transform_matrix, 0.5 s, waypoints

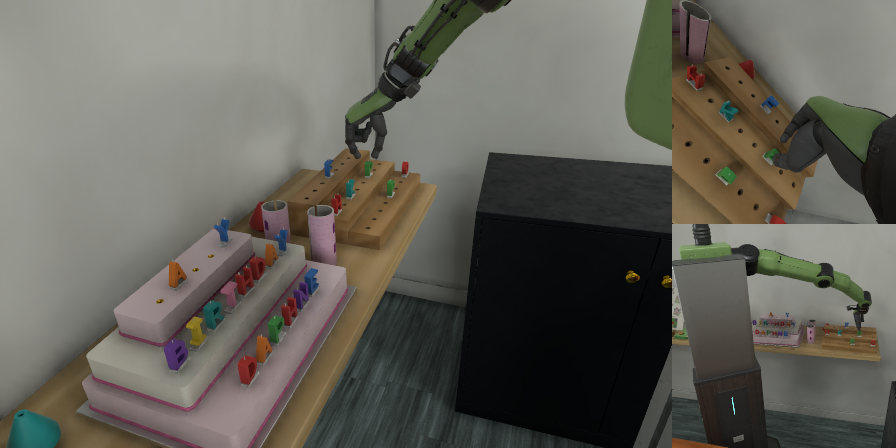R 109 -776 111, -7 -10 -99, 93 -36 -3, 10, tips 15 29 124, 16 65 126, 6 43 74, -10 40 66. Base. Camera 334 184 478, -14 -87 -48, -98 18 -4
matrix: 0.350 0.934 -0.068 0.109 0.930 -0.355 -0.097 -0.776 -0.115 -0.029 -0.993 0.111; gripper: 0.010; thumb: 0.015 0.029 0.124; index: 0.016 0.065 0.126; middle: 0.006 0.043 0.074; ring: -0.010 0.040 0.066
base: 0.000 0.000 0.000

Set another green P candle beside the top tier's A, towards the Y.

matrix: 0.518 0.850 -0.098 0.108 0.839 -0.527 -0.137 -0.776 -0.168 -0.012 -0.986 0.075; index: 0.015 0.065 0.126; middle: 0.006 0.044 0.074
base: 0.000 0.000 -0.001
